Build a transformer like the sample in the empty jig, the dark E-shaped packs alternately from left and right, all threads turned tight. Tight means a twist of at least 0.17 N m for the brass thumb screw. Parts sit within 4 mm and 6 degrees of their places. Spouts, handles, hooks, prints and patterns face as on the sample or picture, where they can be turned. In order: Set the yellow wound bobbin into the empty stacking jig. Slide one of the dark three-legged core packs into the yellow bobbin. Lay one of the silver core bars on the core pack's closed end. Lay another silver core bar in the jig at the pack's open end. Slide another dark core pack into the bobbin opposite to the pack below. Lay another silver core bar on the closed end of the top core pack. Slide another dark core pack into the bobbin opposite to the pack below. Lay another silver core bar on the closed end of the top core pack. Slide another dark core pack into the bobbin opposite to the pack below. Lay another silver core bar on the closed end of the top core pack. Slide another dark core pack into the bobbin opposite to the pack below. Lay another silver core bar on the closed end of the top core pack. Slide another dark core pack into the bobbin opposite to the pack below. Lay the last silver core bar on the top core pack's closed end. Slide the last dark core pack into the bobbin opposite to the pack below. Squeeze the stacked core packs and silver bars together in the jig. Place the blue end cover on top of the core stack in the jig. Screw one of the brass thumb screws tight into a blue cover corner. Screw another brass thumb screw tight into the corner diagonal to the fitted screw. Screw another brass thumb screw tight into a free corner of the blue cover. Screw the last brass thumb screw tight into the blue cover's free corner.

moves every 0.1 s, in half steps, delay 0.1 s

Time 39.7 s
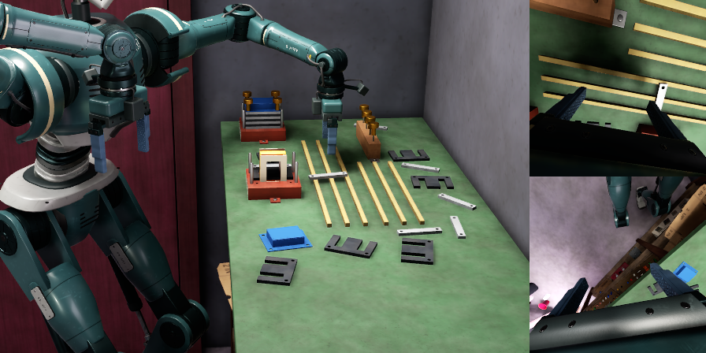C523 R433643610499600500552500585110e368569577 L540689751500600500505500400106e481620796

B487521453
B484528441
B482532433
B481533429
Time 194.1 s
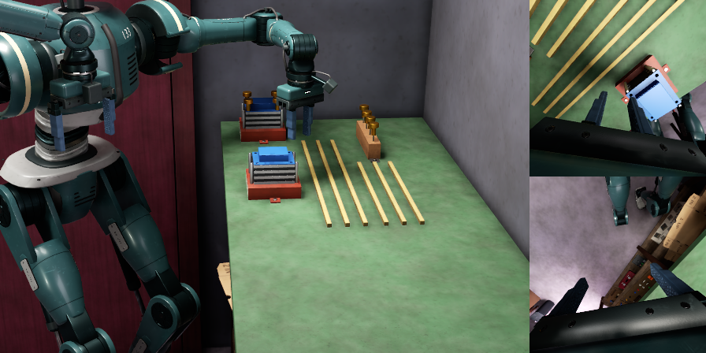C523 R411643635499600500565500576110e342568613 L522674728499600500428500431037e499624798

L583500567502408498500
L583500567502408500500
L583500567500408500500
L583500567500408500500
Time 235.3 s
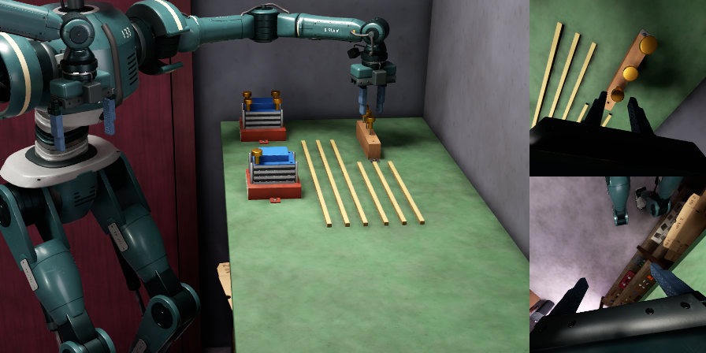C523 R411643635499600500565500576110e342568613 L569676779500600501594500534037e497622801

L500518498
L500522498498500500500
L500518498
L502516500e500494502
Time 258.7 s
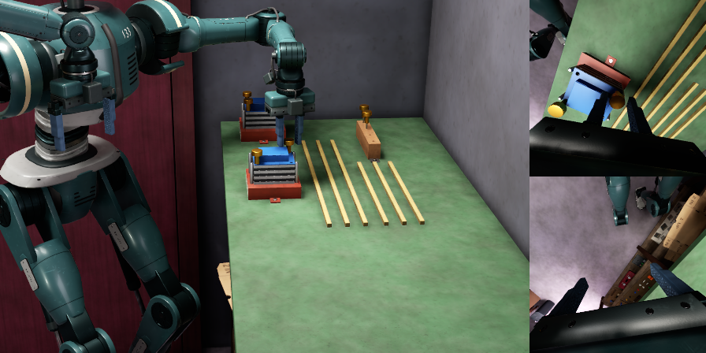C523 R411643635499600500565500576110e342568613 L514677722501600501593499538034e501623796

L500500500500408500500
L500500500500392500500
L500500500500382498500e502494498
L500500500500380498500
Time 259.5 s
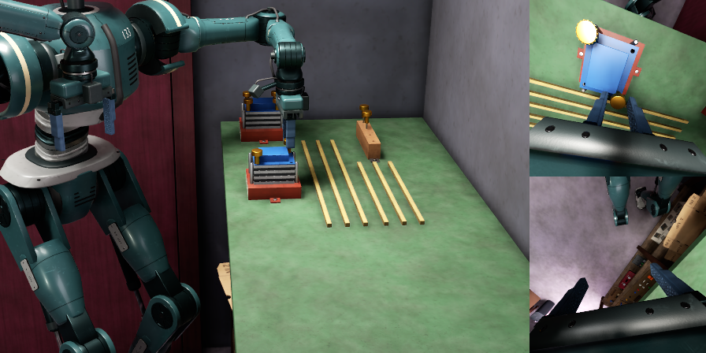C523 R411643635499600500565500576110e342568613 L514677722501600501464499593034e501623796

L500500500500380500500
L500500500500380498500
L500500500500382498500e500494504
L500500500498382498500
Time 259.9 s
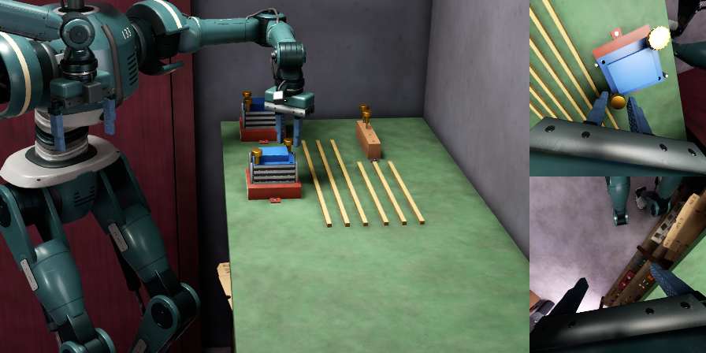C523 R411643635499600500565500576110e342568613 L514677722501600502410500543034e501624795

L500500500498380498500
L500500500500380498500
L500500500500380500500
L500500500500382500500
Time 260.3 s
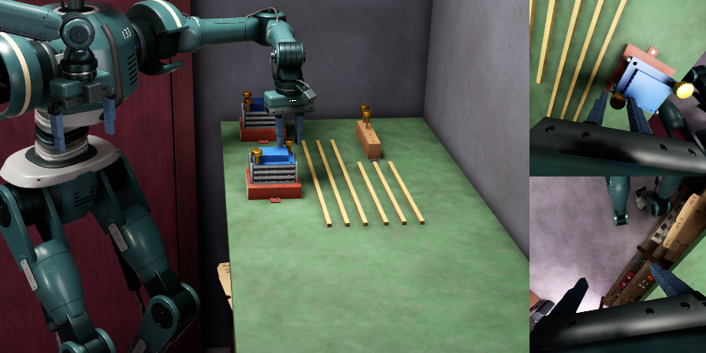C523 R411643635499600500565500576110e342568613 L514677722501600502414502449034e501623795

L500500500500382498500
L500500500500382498500
L500500500498380498500e500492500
L500500500498380498500
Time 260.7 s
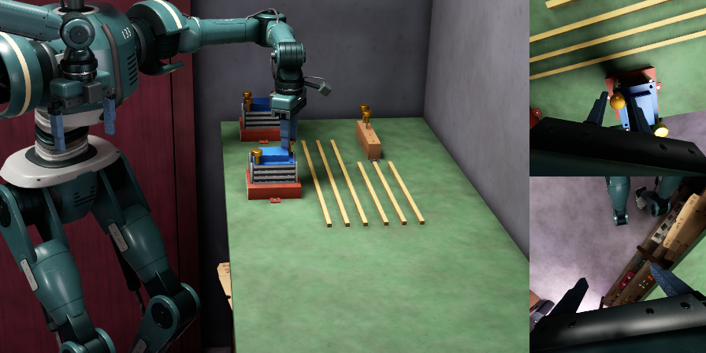C523 R411643635499600500565500576110e342568613 L514677722501600502472502404034e501624795

L500500500500380498500
L500500500500382500500
L500500500500382500500
L500500500500382498500
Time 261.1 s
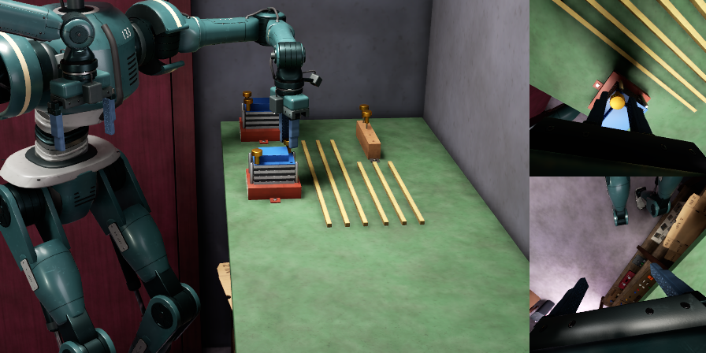C523 R411643635499600500565500576110e342568613 L514677722501600501564501423034e501623796

L500500500500396498500
L500500500500414500477
L500500500500448500500
hold
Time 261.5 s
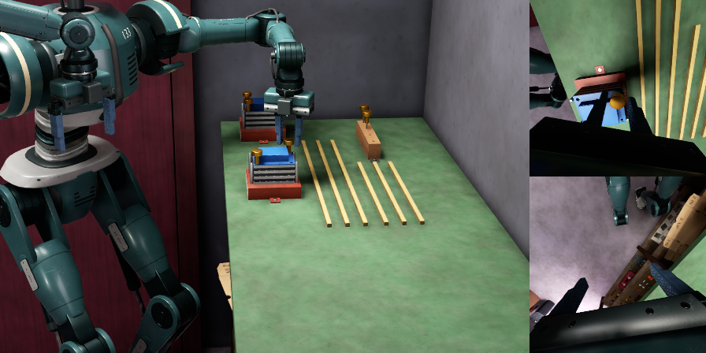C523 R411643635499600500565500576110e342568613 L514677722501600502597500477032e501624796

hold
hold
hold
L500500498500534500500
L500500498500570500500
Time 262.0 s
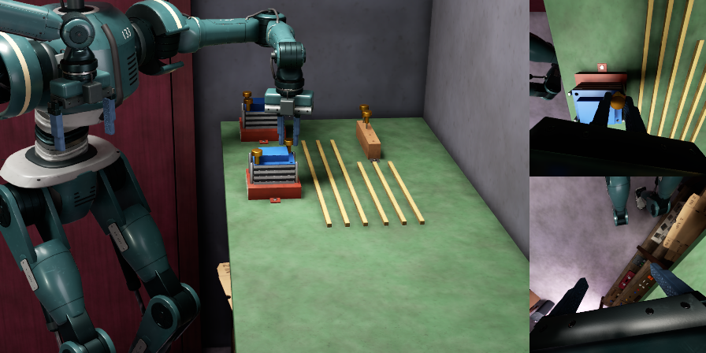C523 R411643635499600500565500576110e342568613 L513677722500600502599500485023e501624795

L500500498500596500500
L500500498500612502500e500496502
L500500500500618502500
L500500500500620502500
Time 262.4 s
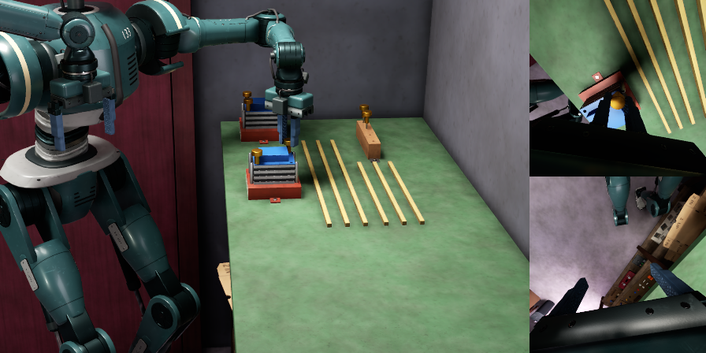C523 R411643635499600500565500576110e342568613 L514677722501600502571500430023e501624796

L500500500502620502500
L500500498502620502500
L500500500502620502500
L500500500504620502500e504494496
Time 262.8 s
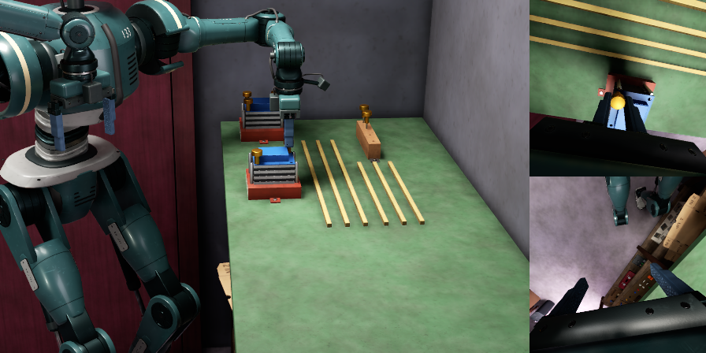C523 R411643635499600500565500576110e342568613 L514677722501600500493501400023e501624796

L500500500504620502500
L500500500504620502500
L500500500502618500500
L500500500502620500500
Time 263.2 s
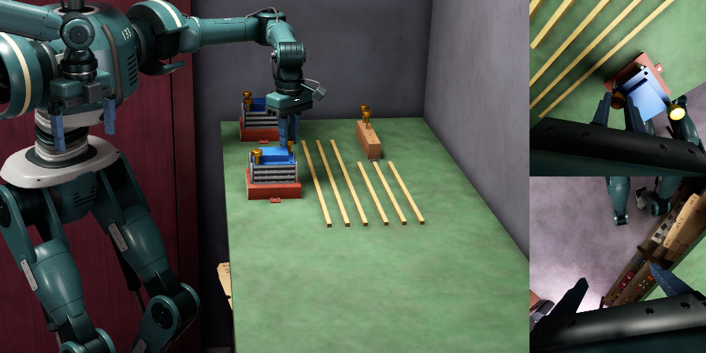C523 R411643635499600500565501576110e342568613 L513677722500600501419501441023e501623796

L500500500502620500500
L502500500500620500500
L502500500500620502500
L502500500502620502500e502494498
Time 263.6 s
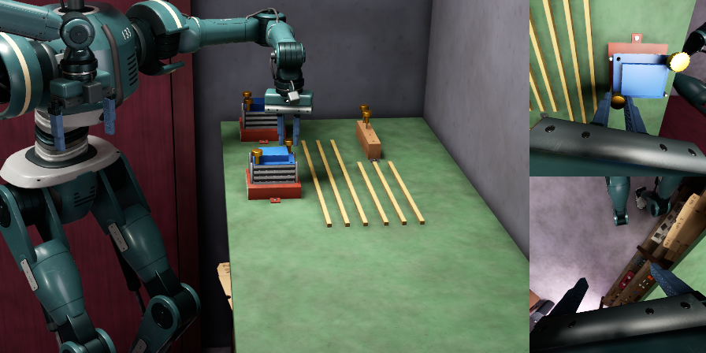C523 R411643635499600500565500576110e342568613 L513677722501600501403501524023e501624796

L502500500502620502500
L502500500502618502500
L502500500502618502500
L502500500502618502500
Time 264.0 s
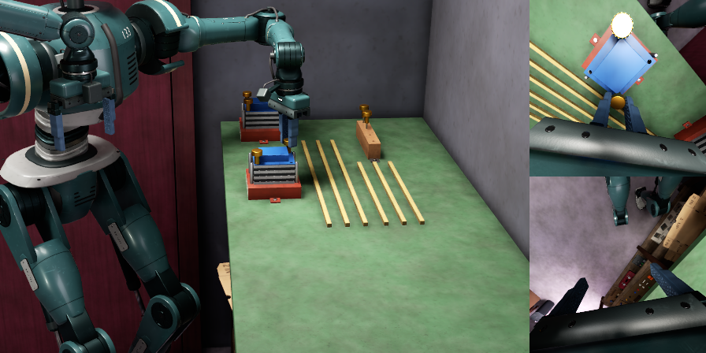C523 R411643635499600500565500576110e342568613 L513677722501600501465500594023e501623796

L502500500504620502500
L502500500504620502500
L502500500504620502500
L502498500502618500500e504492494
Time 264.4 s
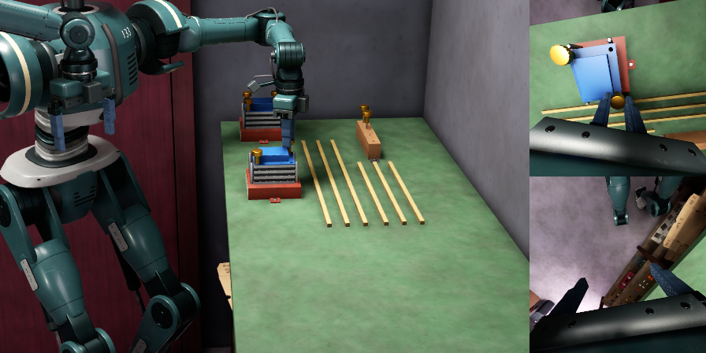C523 R411643635499600500565500576110e342568613 L513677722501600500539499592023e501623796

L502498500502604500500
L502498498502586500511
L502498498502552500500
L500500500
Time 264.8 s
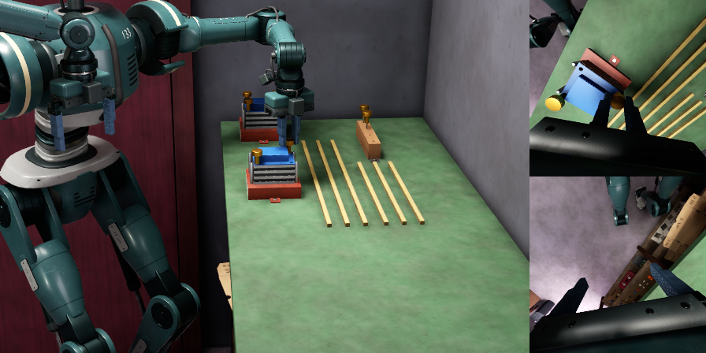C523 R411643635499600500565501576110e342568613 L514677722500600501591499541027e501623796

hold
L500500502500498500500
L500500500500496500500
L500500500500492500500
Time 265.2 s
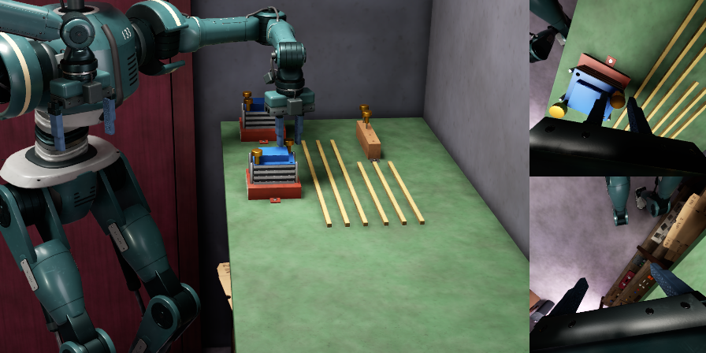C523 R411643635499600500565500576110e342568613 L514677722500600502594499533034e502623795

L500500500500468498500
L500500500500436498500
L500500500500408500500
L500500500498392500500
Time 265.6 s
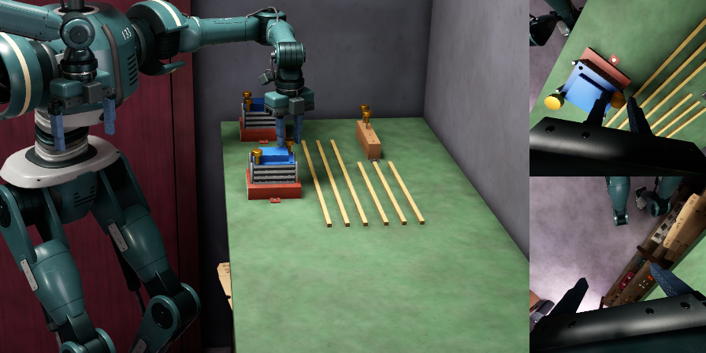C523 R411643635499600500565500576110e342568613 L514677722501600502579498562034e502623795

L500500500498384498500
L500500500500382498500
L500500500500380498500
L500500500500380498500
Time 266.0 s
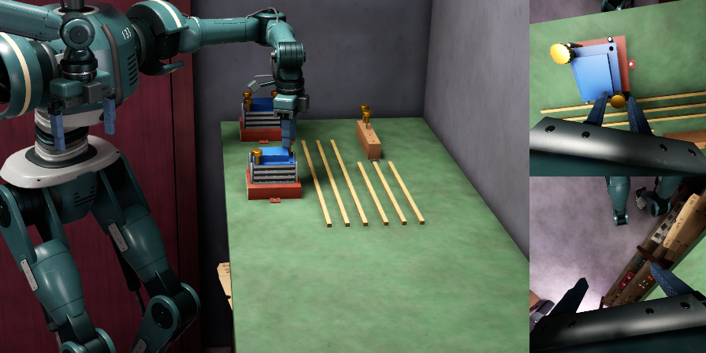C523 R411643635499600500565500576110e342568613 L514677722501600501517498598034e501623796

L498500500498380500500e500494500
L500500500498380500500
L500500500500380498500
L500502500500382498500
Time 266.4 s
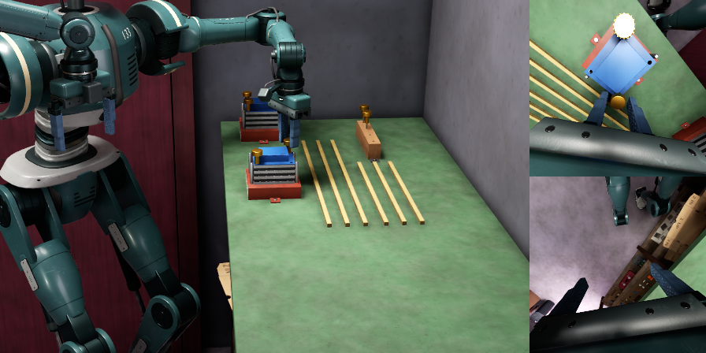C523 R411643635499600500565500576110e342568613 L514677722501600501436499577034e501623796

L500500500500382498500
L500500500498380498500
L500500500498380498500
L500500500500380500500
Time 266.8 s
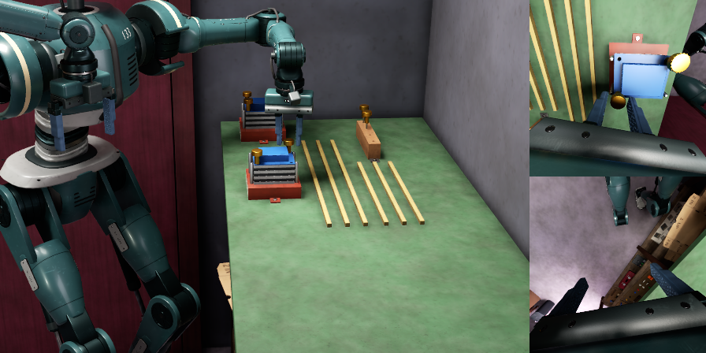C523 R411643635499600500565500576110e342568613 L514677722501600501400501501034e501624796

L500500500500382500500e502492498
L500500500500382498500
L500498500500380498500
L500500500500380498500
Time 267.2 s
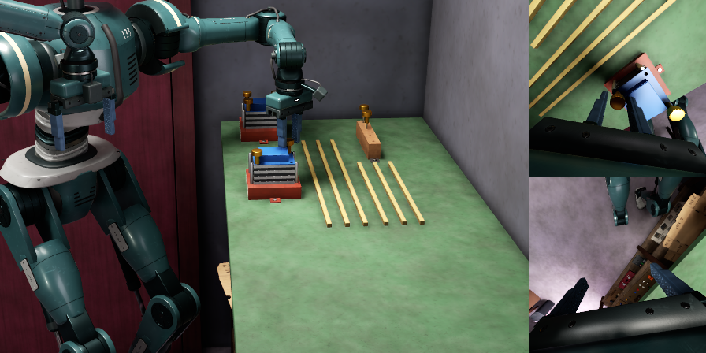C523 R411643635499600500565500576110e342568613 L514677722501600502443502418034e501623796

L500500500500380498500
L500500500498382498500
L500500500498382498500
L500500500500382500500
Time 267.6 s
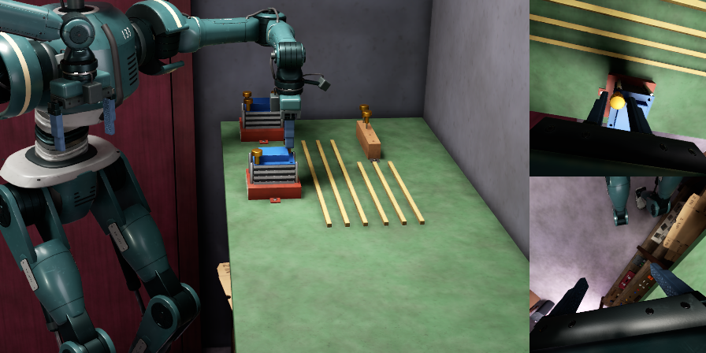C523 R411643635499600500565500576110e342568613 L514677722501600501515501401034e501623796

L500500500500380500500
L500500500500382498500
L500500500500394498500e500496502
L500500500500414500477
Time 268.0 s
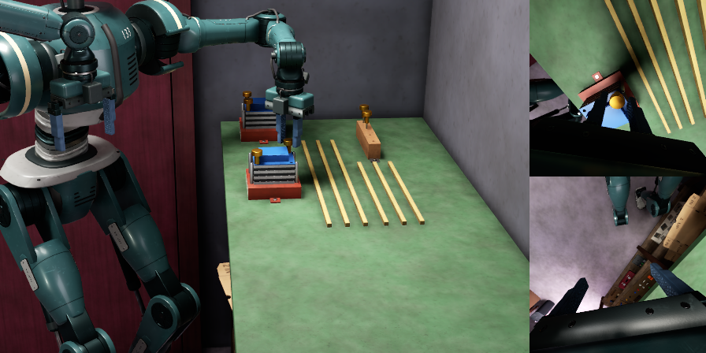C523 R411643635499600500565500576110e342568613 L514677722501600502585500447034e501624796

L500500500500448500500
hold
hold
hold
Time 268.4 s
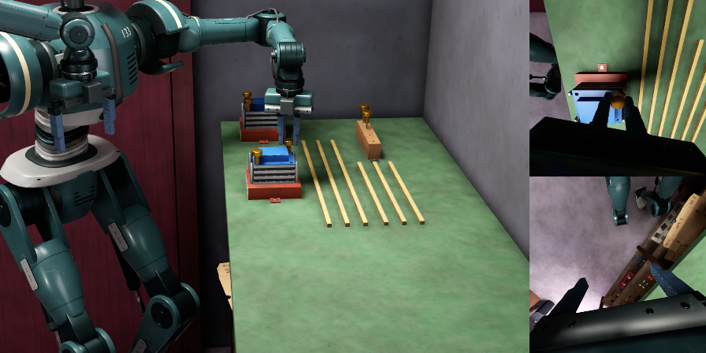C523 R411643635499600500565500576110e342568613 L513677722500600502599500485023e501624795

hold
L500502498500534500500
L500502498500570500500
L500502498500598500500
L500500498500608502500
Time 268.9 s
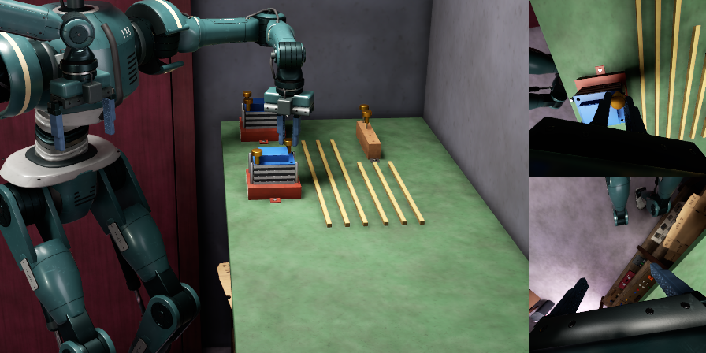C523 R411643635499600500565500576110e342568613 L513677722501600502593500463023e501624795

L500500498500588502500
L500500500500562502500
L500500500500482500500
hold
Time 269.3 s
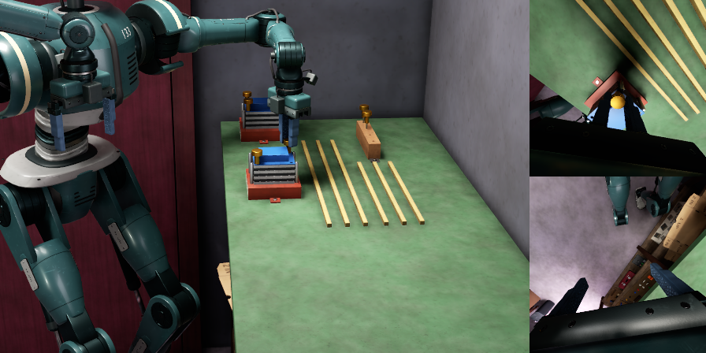C523 R411643635499600500565500576110e342568613 L513677722501600502555501417023e501624796

hold
hold
hold
L500500500500518500500
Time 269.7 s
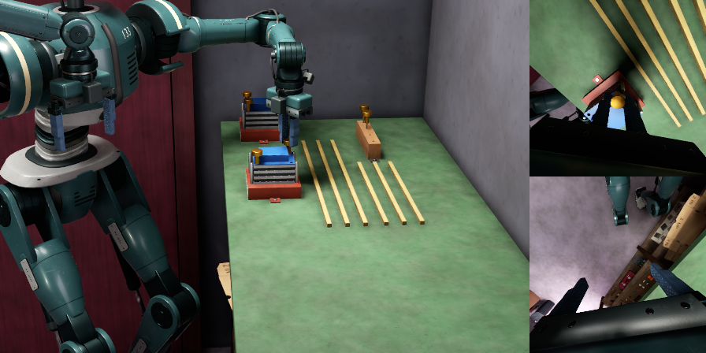C523 R411643635499600500565500576110e342568613 L513677722501600502568501427023e501624796

L500500500500540500500
L500500500500560500500
L500500500500568500500
L500500500500560500500
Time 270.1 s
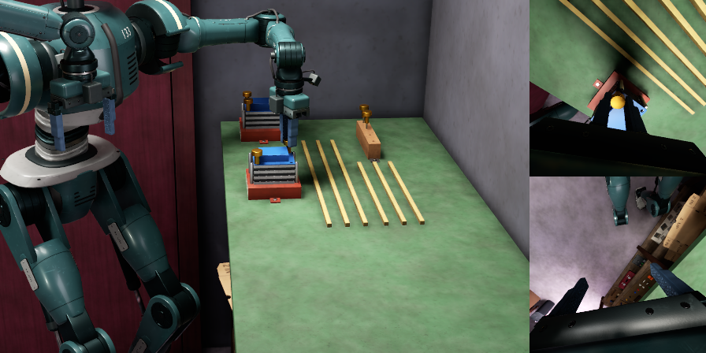C523 R411643635499600500565500576110e342568613 L513677722501600501544501410023e501624796

L500500500500546500500
L500500500502526500500
hold
L500500500500506500500
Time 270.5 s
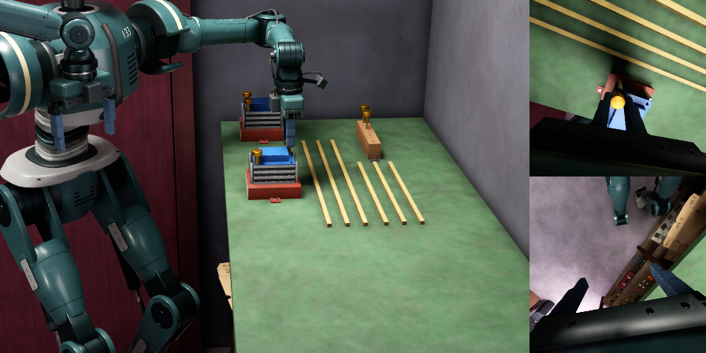C523 R411643635499600500565500576110e342568613 L514677722501600502520501402023e501624796

hold
hold
L500500500500502500514
hold
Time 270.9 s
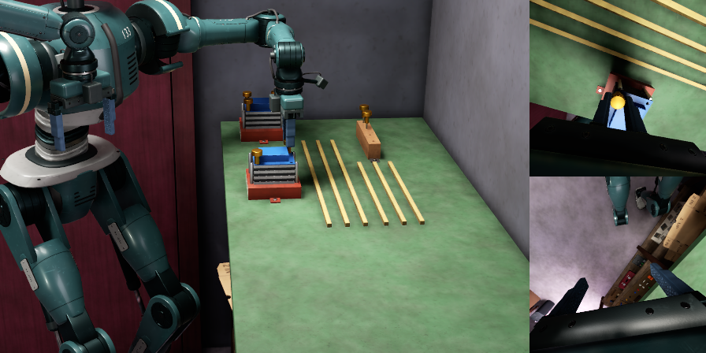C523 R411643635499600500565500576110e342568613 L514677722501600501519501402023e501624796

hold
hold
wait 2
L500498500
L500482500
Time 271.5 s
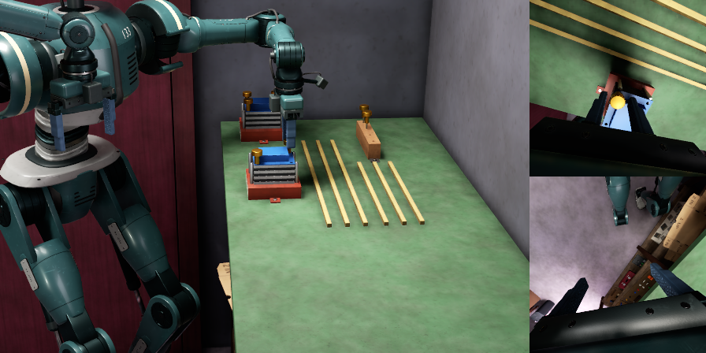C523 R411643635499600500565500576110e342568613 L514677722501600501518501402037e501624796

L502464502
L512454514500490502500
L524456530500476502500
L539472551500460500500
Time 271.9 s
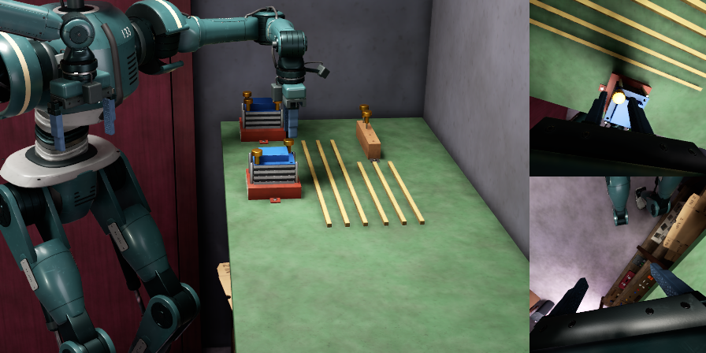C523 R411643635499600500565500576110e342568613 L515669724501600501523501403037e501623796

L551490567500448500500
L563500577500440500500
L567502583500436500500
L569500585500432500500
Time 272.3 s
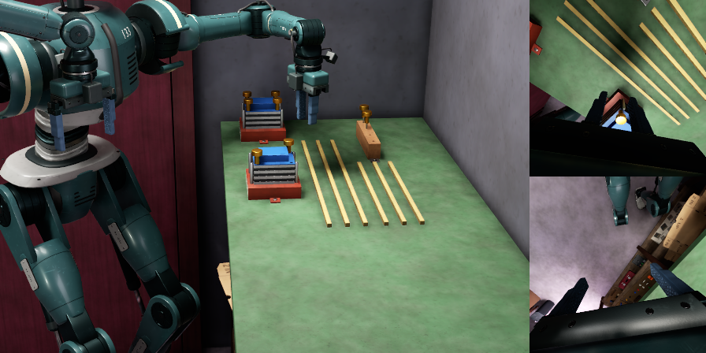C523 R411643635499600500565500576110e342568613 L526667739500600501558501419037e495620804

L569498585500432498500
L569500587500434498500
L569500587500434500500
L569500585500434500500
